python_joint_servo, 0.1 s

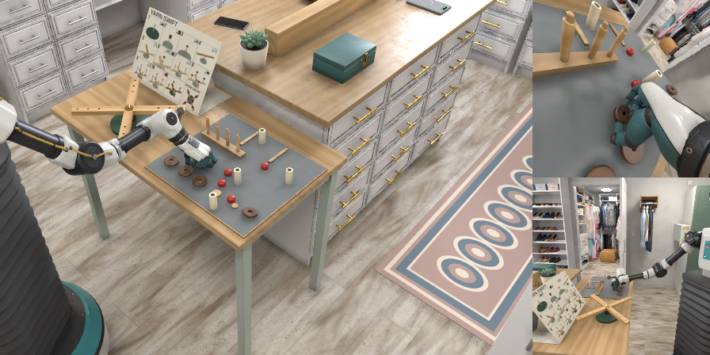R joints 24 29 53 -10 -71 81, 442 -600 810, 0 0 -100, 2 -100 0, 19, tips 17 23 107, 17 69 108, 6 44 66, -10 40 59, -21 40 53. Torso joints 407. Base. Camera -889 -1089 2088, 71 14 -69, 21 -98 2
arm.servo_j([0.418, 0.510, 0.927, -0.178, -1.245, 1.417])
arm.gripper.move(0.019)
arm.move_thumb(0.017, 0.023, 0.107)
arm.move_index(0.017, 0.069, 0.108)
arm.move_middle(0.006, 0.044, 0.066)
arm.move_ring(-0.010, 0.040, 0.059)
arm.move_little(-0.021, 0.040, 0.053)
torso.move(0.407)
base.move(0.000, 0.000, 0.000)

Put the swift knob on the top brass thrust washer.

arm.servo_j([0.402, 0.525, 0.995, -0.159, -1.299, 1.405])
arm.gripper.move(0.004)
arm.move_thumb(0.018, 0.031, 0.104)
arm.move_index(0.018, 0.059, 0.104)
arm.move_middle(0.006, 0.045, 0.064)
arm.move_ring(-0.010, 0.041, 0.057)
arm.move_little(-0.021, 0.041, 0.051)
